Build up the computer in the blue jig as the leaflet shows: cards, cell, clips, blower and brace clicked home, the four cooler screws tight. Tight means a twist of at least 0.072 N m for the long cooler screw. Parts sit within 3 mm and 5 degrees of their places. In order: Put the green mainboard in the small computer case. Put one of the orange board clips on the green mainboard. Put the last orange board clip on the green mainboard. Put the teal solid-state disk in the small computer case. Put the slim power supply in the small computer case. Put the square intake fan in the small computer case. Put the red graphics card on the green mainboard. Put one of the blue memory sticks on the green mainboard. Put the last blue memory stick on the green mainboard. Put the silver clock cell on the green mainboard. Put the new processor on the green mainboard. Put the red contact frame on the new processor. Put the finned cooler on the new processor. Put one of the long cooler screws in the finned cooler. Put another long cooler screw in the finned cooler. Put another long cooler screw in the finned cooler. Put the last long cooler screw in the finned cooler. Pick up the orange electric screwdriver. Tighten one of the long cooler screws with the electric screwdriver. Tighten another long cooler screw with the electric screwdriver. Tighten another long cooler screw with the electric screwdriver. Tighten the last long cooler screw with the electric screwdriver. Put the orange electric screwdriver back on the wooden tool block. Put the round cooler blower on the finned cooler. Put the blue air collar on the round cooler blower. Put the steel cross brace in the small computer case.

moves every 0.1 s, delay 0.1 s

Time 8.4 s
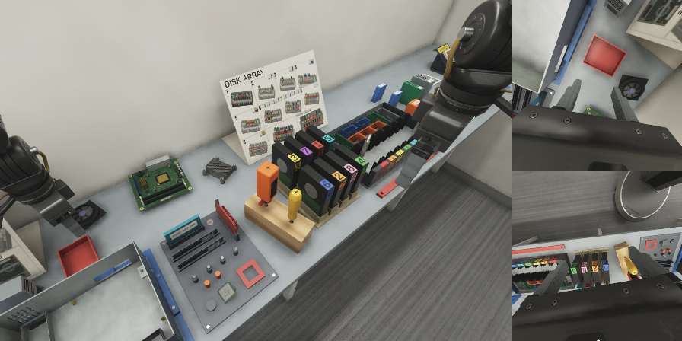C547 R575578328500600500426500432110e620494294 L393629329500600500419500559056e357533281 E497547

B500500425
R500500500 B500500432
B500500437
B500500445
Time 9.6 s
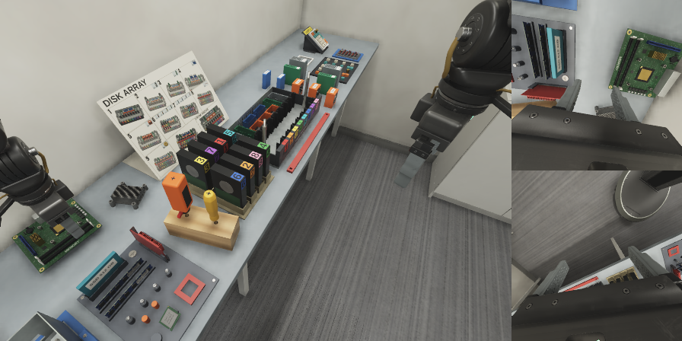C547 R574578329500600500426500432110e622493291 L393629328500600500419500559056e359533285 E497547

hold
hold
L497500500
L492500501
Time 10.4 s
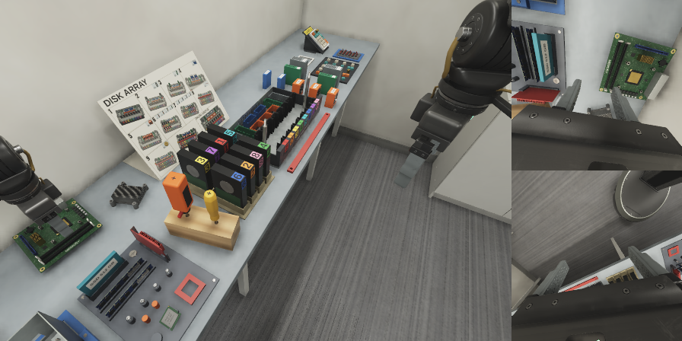C547 R574578329500600500426500432110e622493291 L383629330500600500419500559056e357534282 E497547

L450508507e491513488
L451510507e494510492
L456512506e497510497
L462515506e499513501
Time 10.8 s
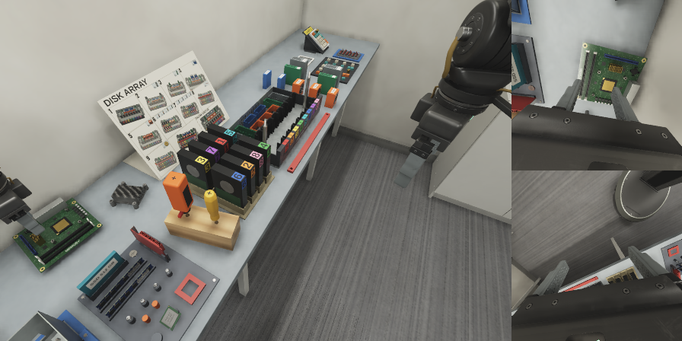C547 R574578329500600500426500432110e622493291 L363633333501600500419501559056e354538278 E497547

L475519504e500515503
L488521502
L496517500
L500510500
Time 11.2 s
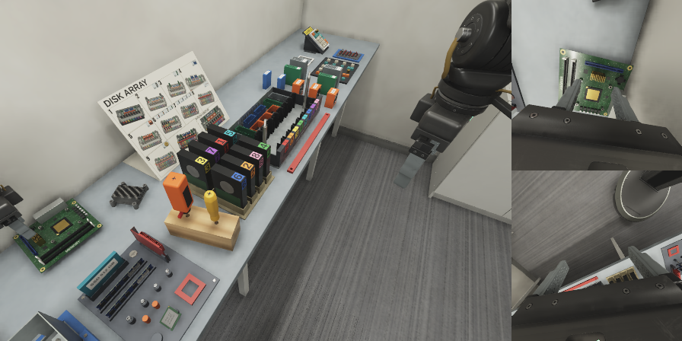C547 R574579329500600500426500432110e622494291 L354642334500600499419501559056e354545280 E497547

hold
hold
L500500500
hold
hold
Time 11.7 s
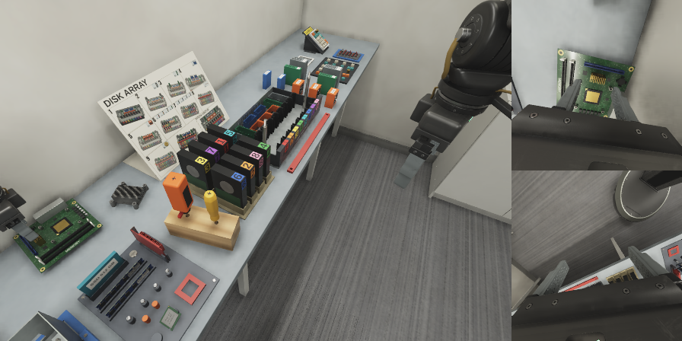C547 R574579329500600500426500432110e622494291 L354643334500600500419500559056e354545280 E497547

hold
L500502500
L500506500
L499513500
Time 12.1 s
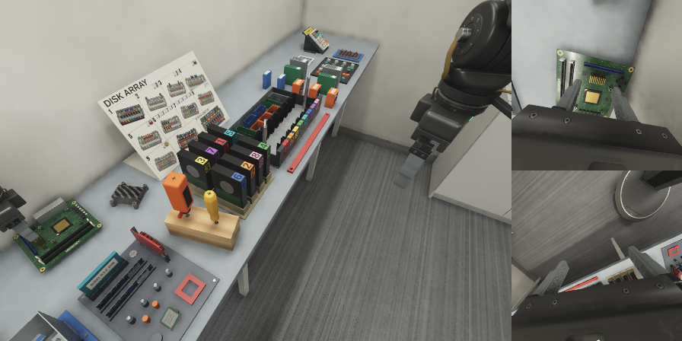C547 R574579329500600500426500432110e622494291 L353644334500600500419500559056e354546280 E497547

L499519499
L499522499
L500520500
L500515500501500500500
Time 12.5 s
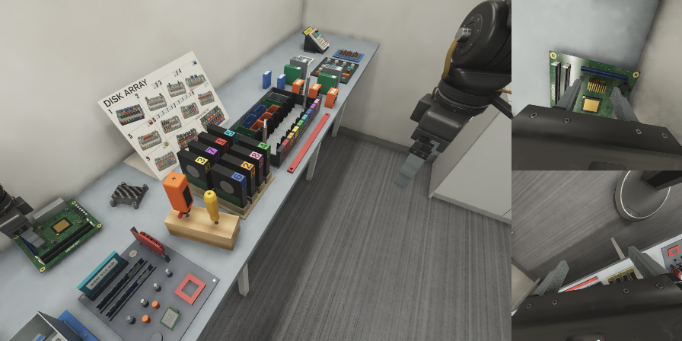C547 R574579329500600500426500432110e622494291 L353653334500600499419501559056e355551282 E497547

L500510500
hold
hold
hold
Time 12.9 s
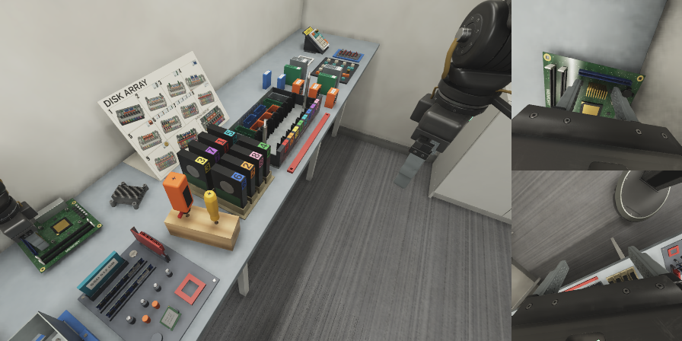C547 R574579329500600500426500432110e622494291 L353656334500600500419500559056e355552282 E497547

L500500500500500500460
L500500500500500500460
L500500500500500500460
L501500500500500500460
L500500500500500500468
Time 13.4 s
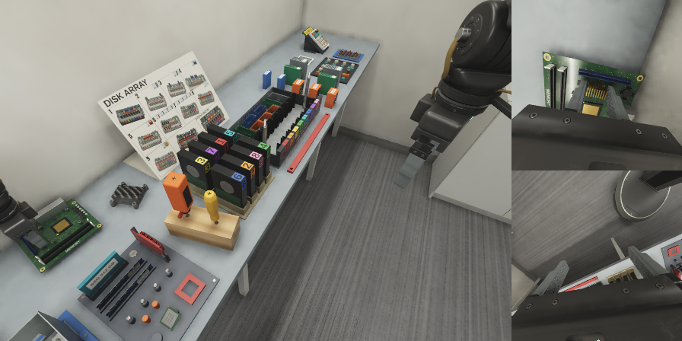C547 R574579329500600500426500432110e622494291 L353656334500600500419500559032e355552282 E497547

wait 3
L502497499
L503492498
L506482498
L509473496500501500500
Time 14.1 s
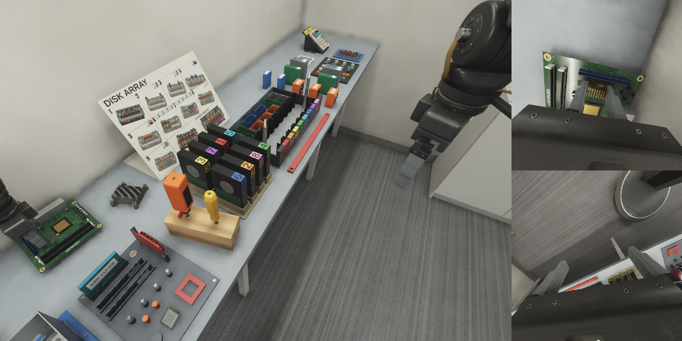C547 R574579329500600500426500432110e622494291 L354655333500600500419500559031e355551282 E497547

L516464495501503500500
L524461493501504500500
L530461492500505500500e496479490
L533463491500506500500
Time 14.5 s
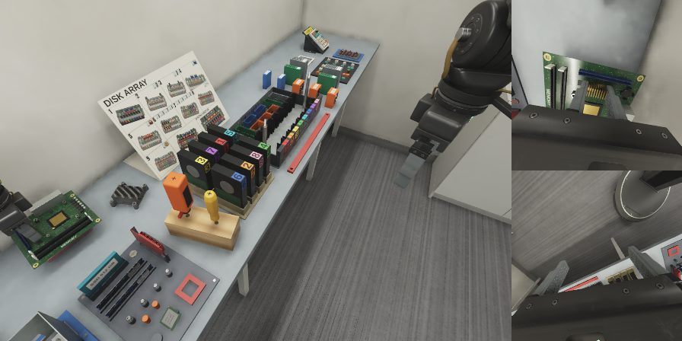C547 R574579329500600500426500432110e622494291 L360641331500600500421499562031e353545277 E497547

L535464492500506499500
L535465493500506499500
L536465493500506500500
L537465493500506500500e507475505
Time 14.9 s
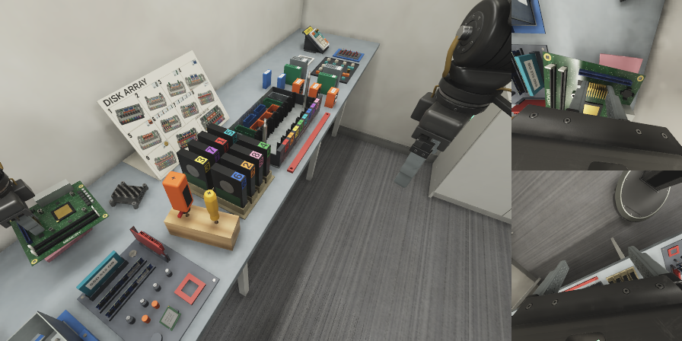C547 R574578329500600500426500432110e622493291 L376624327499600500428499569031e353535275 E497547

L538466494500507499500e510472508
L538466495500507499500e512469508
L539467496500507499500e516469511
L540468497500507499500e517472512
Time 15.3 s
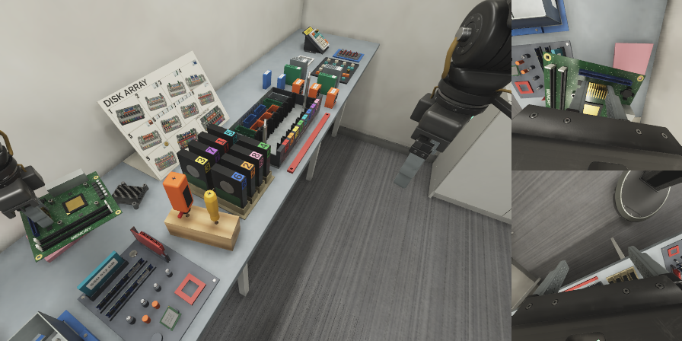C547 R574578329500600500426500432110e622493291 L390612325499600500434499575031e356526278 E497547

L541470497500507500500e519471513
L542471498500507500500e523468514
L543474500500508499500e525471515
L545476501500508499500e526476516
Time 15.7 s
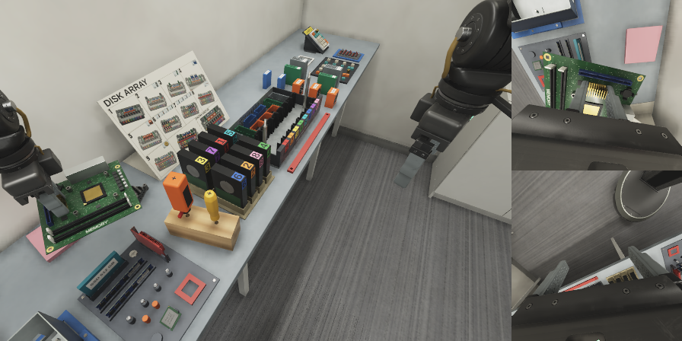C547 R574578329500600500426500432110e622493291 L409598324499600500443500582031e368511285 E497547

L545480502500508499500e528480518
L546483503500508499500e531482519
L547486505501509499500e533484520
L549490507501509499500e536487522
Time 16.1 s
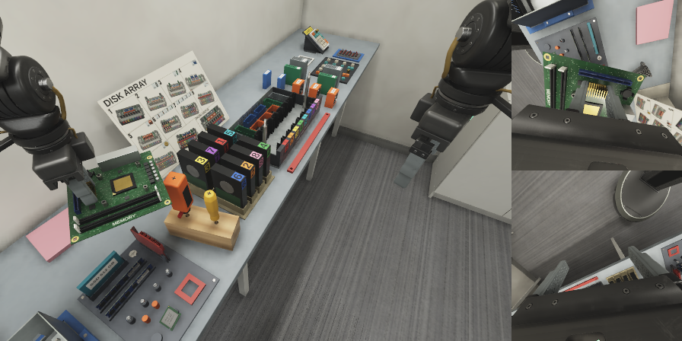C547 R574578329500600500426500432110e622493291 L425591324499600500452500588031e377504291 E497547

L549494508500509499500e538491524
L548498509500509499500e539496524
L547503511501509499500e540499523
L546507513501508499500e542502523
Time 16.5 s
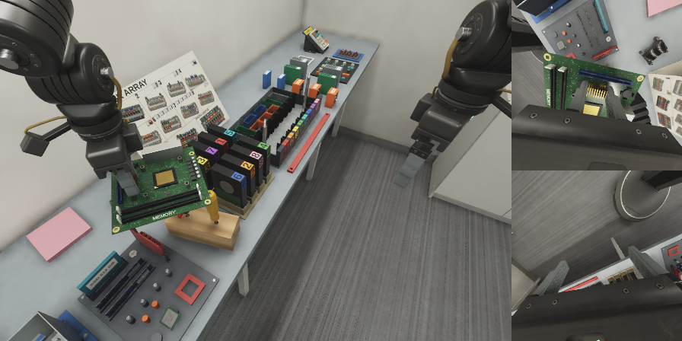C547 R574578329500600500426500432110e622493291 L446589328499600499465500594031e394500302 E497547

L546510514501508499500e542505522
L545512514501508499500e542508520
L544513515500509499500e543510518
L543513517500509499500e543511516
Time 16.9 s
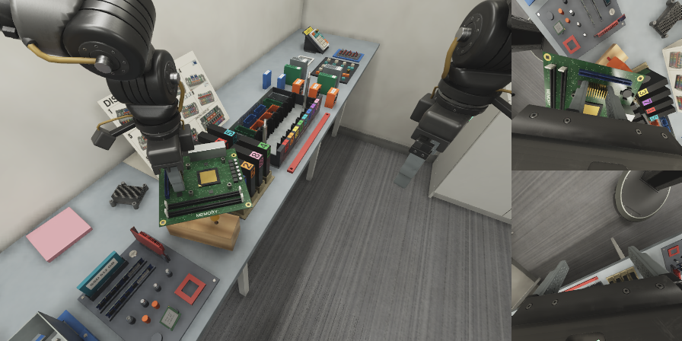C547 R574578329500600500426500432110e622493291 L468594334499600500478500598031e417503313 E497547

L542513519501508500500e542515516
L541513519501508499500
L538511518501507499500
L532509516501506499500
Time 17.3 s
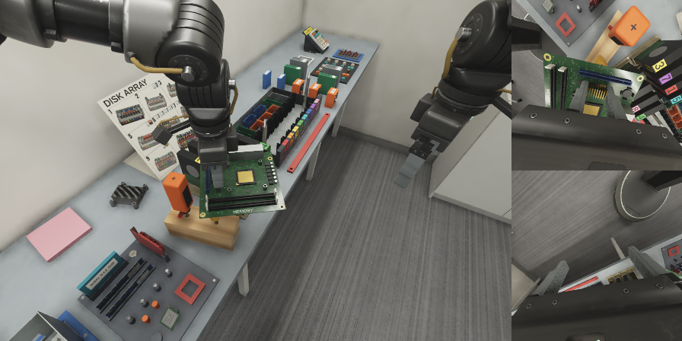C547 R574579329500600500426500432110e622494291 L484600341499600499489501599031e431508318 E497547

L520506511501504499500
L510502506
L503500502
L500499500
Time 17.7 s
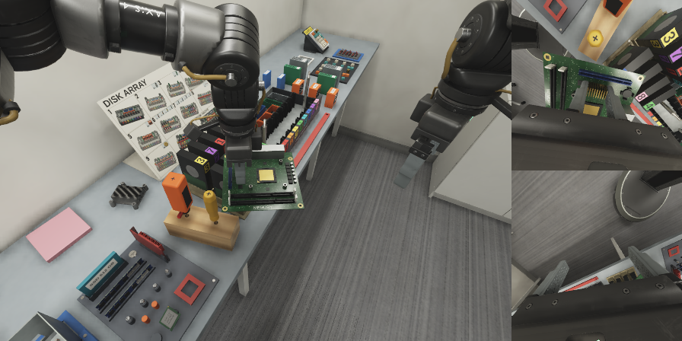C547 R574579329500600500426500432110e622494291 L494603346500600500495500600031e441511319 E497547

hold
hold
hold
hold
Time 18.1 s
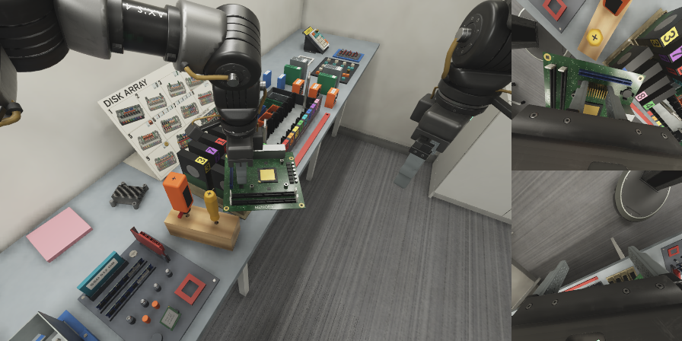C547 R574579329500600500426500432110e622494291 L494603346500600500495500600031e442512319 E497547

B496500500
B485500501
B470500502
B457500503
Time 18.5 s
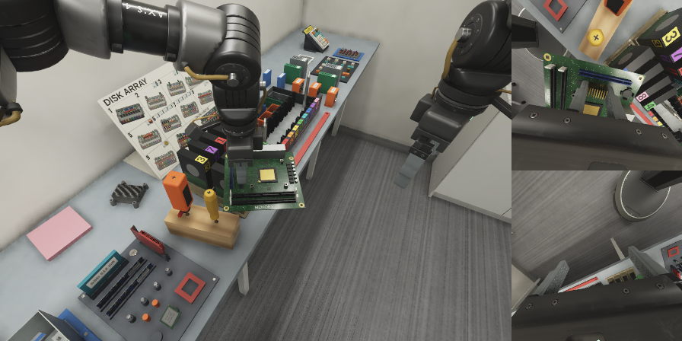C547 R574579328500600500426500432110e622493287 L494604345500600499495501600031e442511315 E497547

B447500503
B443500503
L500497497501501499500 B445500504
B452500504
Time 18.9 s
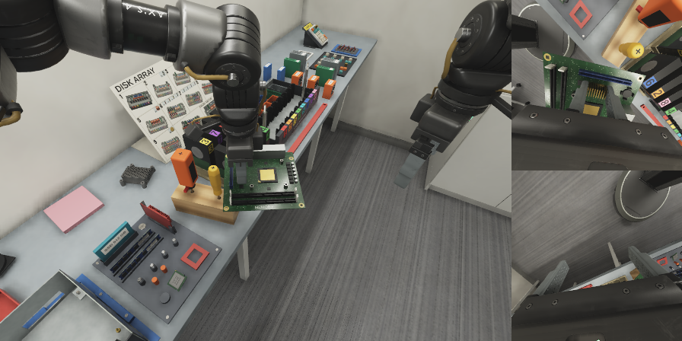C547 R574578329500600501426500432110e622494290 L494603346500600501495499600031e442512318 E497547

B463500503
B478500501
B492500502
B500500507
